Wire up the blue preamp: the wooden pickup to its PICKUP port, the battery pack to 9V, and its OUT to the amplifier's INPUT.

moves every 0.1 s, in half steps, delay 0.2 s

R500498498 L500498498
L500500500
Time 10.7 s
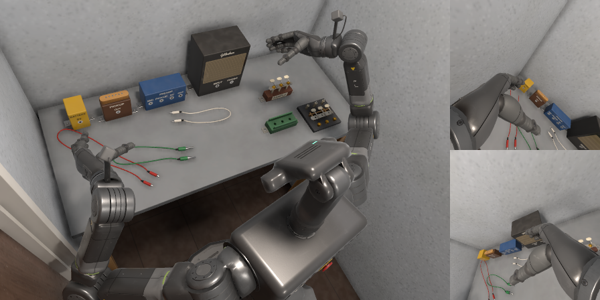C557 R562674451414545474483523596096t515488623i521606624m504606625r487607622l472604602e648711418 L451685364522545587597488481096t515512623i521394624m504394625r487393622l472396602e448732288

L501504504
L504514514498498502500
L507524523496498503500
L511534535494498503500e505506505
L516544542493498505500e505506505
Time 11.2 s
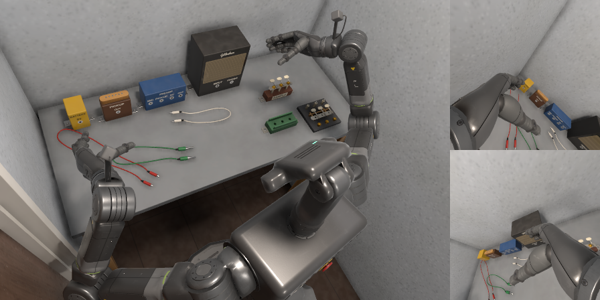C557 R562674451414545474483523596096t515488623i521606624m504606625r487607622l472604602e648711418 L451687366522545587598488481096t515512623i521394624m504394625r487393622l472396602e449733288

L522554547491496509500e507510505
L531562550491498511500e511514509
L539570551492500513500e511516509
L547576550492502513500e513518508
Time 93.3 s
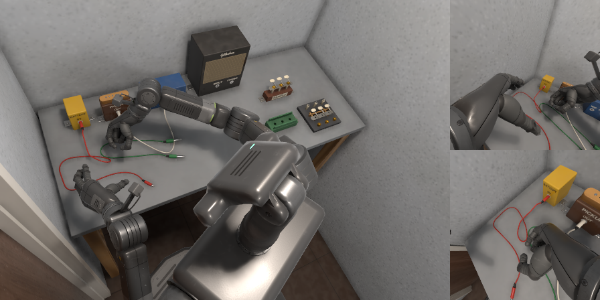C557 R448743391505568427420546538009t517530606i517565608m506544574r490540566l479539560e543716410 L446722359499561580596523484096t515512623i521394624m504394625r487393622l472396602e485750257

R521510477504438518500
R521512477502440518500
R521512475502440518500
R521510475500440518500
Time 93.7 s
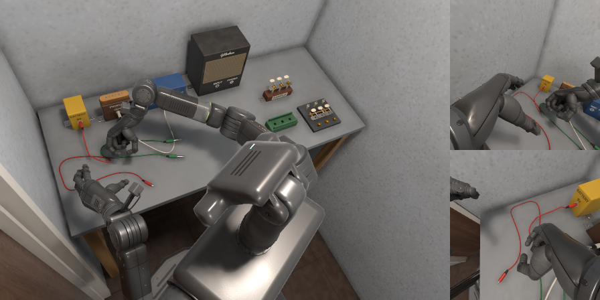C557 R453745388527572436407536501009t517530606i517565608m506544574r490540566l479539560e539715409 L446722359499561580596523484096t515512623i521394624m504394625r487393622l472396602e485750257

R521512475500438518500
R521514475498440518500
R521514475497440521500
R523514475493440521500
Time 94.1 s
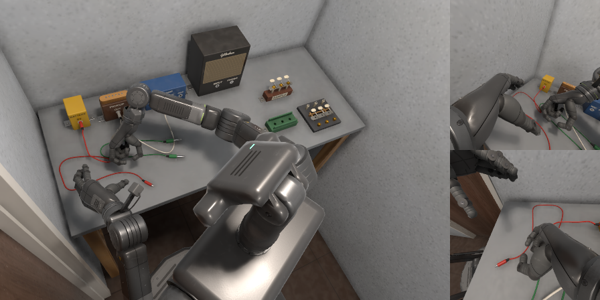C557 R458748383541577451411524462009t517530606i517565608m506544574r490540566l479539560e535716407 L446722359499561580596523484096t515512623i521394624m504394625r487393622l472396602e485750257

R523514475492440519500
R521512475492446517500
R519512479492452515500
R516510484492462513500
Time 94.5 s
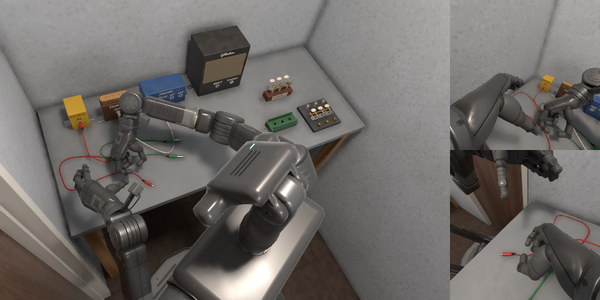C557 R463751379547582467431511428009t517530606i517565608m506544574r490540566l479539560e530716405 L446722359499561580596523484096t515512623i521394624m504394625r487393622l472396602e485750257

R512508486493470509500
R507504491497482504500
R503500496498490502500
R502498498
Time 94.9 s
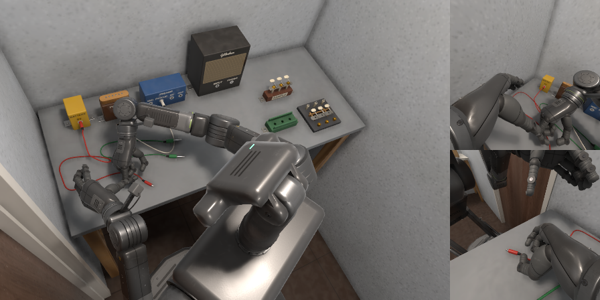C557 R466754376548584476453501411009t517530606i517565608m506544574r490540566l479539560e527717402 L446722359499561580596523484096t515512623i521394624m504394625r487393622l472396602e485750257

hold
hold
R506504497503500508500
R511508494508502515500
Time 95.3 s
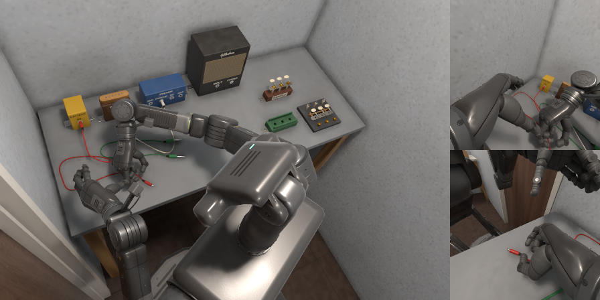C557 R466754376548585477458500409009t517530606i517565608m506544574r490540566l479539560e527717402 L446722359499561580596523484096t515512623i521394624m504394625r487393622l472396602e485750257

R519514491511502521500e551514517
R521516491511502525500
R521520491511502523500
R517520492509502519500
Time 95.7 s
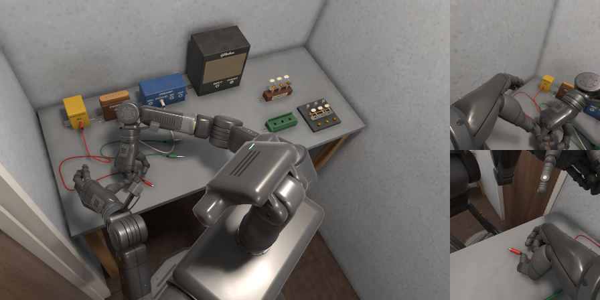C557 R468756375540589481457500410009t517530606i517565608m506544574r490540566l479539560e532719403 L446722359499561580596523484096t515512623i521394624m504394625r487393622l472396602e485750257

R511522492506500511500
R503520496
R500514498
R500508500t500502500i500497500
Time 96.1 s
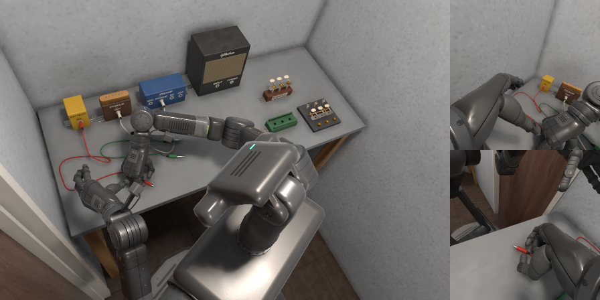C557 R471760374528595486456500410009t517530606i517565608m506544574r490540566l479539560e541722405 L446722359499561580596523484096t515512623i521394624m504394625r487393622l472396602e485750257

R500504500t501505500i501495500
Rt500504500
Rt500503500i501495500
Ri500495500
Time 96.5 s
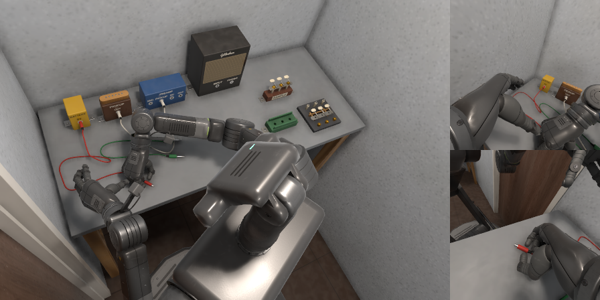C557 R471762374528595486456500410006t518532606i518562608m506544574r490540566l479539560e541722405 L446722359499561580596523484096t515512623i521394624m504394625r487393622l472396602e485750257

Rt500502500i500495500
Ri500495500
Rt500501499i500498499
R502502500t501507496i502493495m500500498r500500498l500500498
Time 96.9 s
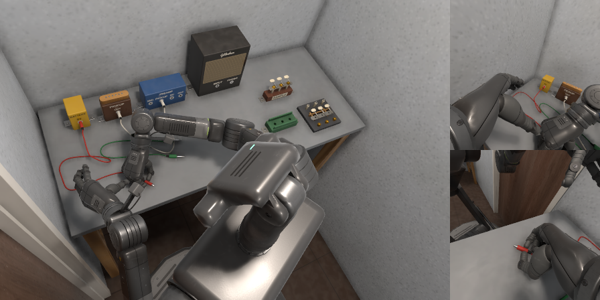C557 R471762374527595486456500410001t518534606i519557608m506544574r490540566l479539560e541722405 L446722359499561580596523484096t515512623i521394624m504394625r487393622l472396602e485750257

Rt502513493i503488492m500500497r500500497
R502498500t502514493i503487492m500500497l501500497
R502486502502506498500t501511495i502490495m500500497r500500497
R503472506504512497500t501509496i502491496m500500497r500500497l501501498
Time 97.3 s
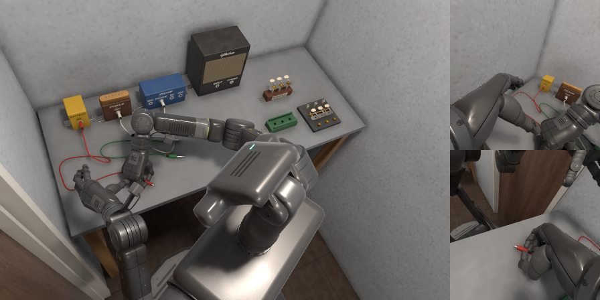C557 R471763374528595486456500410000t518536605i519555607m506544572r490540564l478539558e541723404 L446722359499561580596523484096t515512623i521394624m504394625r487393622l472396602e485750257

R504464516507522493500t500505497i501494497m500500497r500500497l501500498
R509466523509534489500m500500497r500500497l500500498
R512468531510548485500t500506497m500500497l500500498
R515472536510556481500m500500497r500501497l500500498
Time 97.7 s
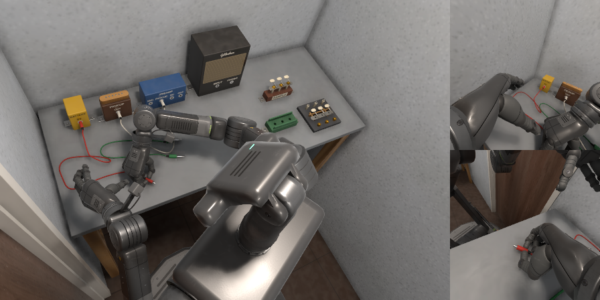C557 R472759375529595487450503414000t518536606i520555608m506544568r491540561l479540555e543721406 L446722359499561580596523484096t515512623i521394624m504394625r487393622l472396602e485750257

R515474540509560479500
R515478538509560477500m500501498r499501498l500501498
R515482538507560477500
R515486538503560475500
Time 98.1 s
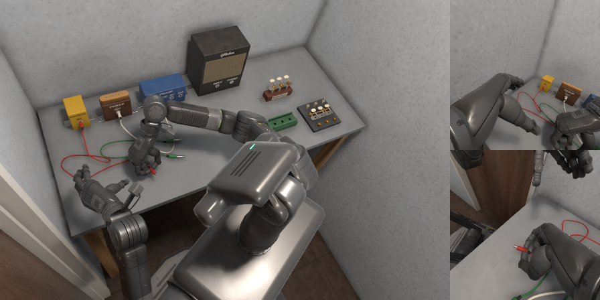C557 R475753382535592481423516438000t518536606i519555607m506544565r491541558l479540553e550719410 L446722359499561580596523484096t515512623i521394624m504394625r487393622l472396602e485750257

R515488538501560476500m500501499r500502499l500501499
R515488538499562476500
R515488538497562476500
R517490538495562478500
